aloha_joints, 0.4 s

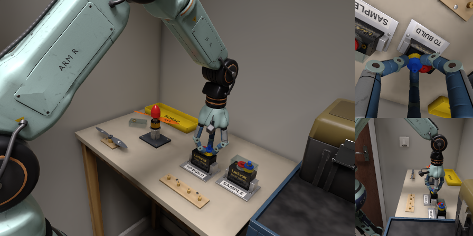R joints 6 30 96 1 46 -95, 512 -51 84, 1 0 -100, 2 100 0, 21, tips 0 -17 147, 17 10 146, -15 10 147. Torso joints 285. Base. Camera -65 -407 510, 68 59 -44, 67 -74 5
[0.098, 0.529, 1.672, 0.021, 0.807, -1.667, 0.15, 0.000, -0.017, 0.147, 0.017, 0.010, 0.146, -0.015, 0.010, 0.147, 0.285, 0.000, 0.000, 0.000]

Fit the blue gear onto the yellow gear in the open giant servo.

[0.098, 0.529, 1.672, 0.021, 0.808, -1.667, 0.20, 0.000, -0.022, 0.146, 0.021, 0.012, 0.146, -0.019, 0.012, 0.146, 0.285, 0.000, 0.000, 0.000]
